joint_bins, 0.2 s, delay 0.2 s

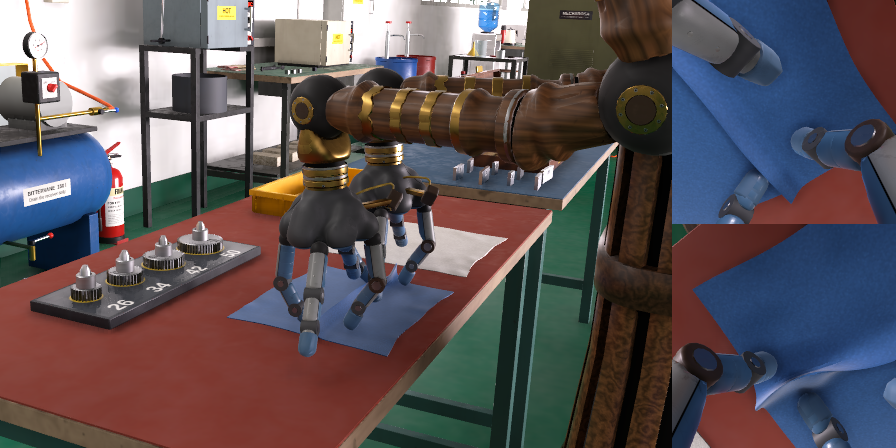R joints 7 -23 -23 110 -9 -95 2, 316 -107 20, -10 -3 -99, 97 22 -10, 31, tips 0 -22 179, 146 0 157, 1 29 178, -145 0 159. L joints 8 -24 -21 111 -6 -94 25, 315 108 21, -9 -2 -100, -97 -22 10, 34, tips 0 22 179, 145 0 158, 1 -32 179, -145 0 159. Torso joints 600. Base. Camera -106 1048 424, 40 -88 -26, -91 -42 4

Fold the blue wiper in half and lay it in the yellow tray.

128 127 129 129 128 130 128 34 128 130 128 128 128 128 128 128 128 128 128 128 127 127 127 129 126 129 129 32 128 125 128 128 128 128 128 128 128 128 128 128 128 128 128 128
